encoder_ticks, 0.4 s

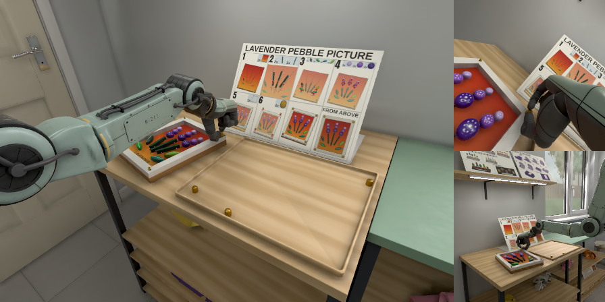R joints 10 9 83 6 -42 -8, 692 -73 39, 24 -2 -97, 97 -8 24, 2, tips 23 41 128, 25 69 130, 8 54 76, -14 52 68. Torso joints 717. Base. Camera 50 -395 416, 77 37 -52, 40 -91 -6
2162,2156,2989,2114,1571,1962,2,23,41,128,25,69,130,8,54,76,-14,52,68,717,0,0,2048

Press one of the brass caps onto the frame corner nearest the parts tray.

2161,2154,2996,2111,1561,1964,0,24,52,124,27,59,126,8,54,76,-14,52,68,716,0,0,2048
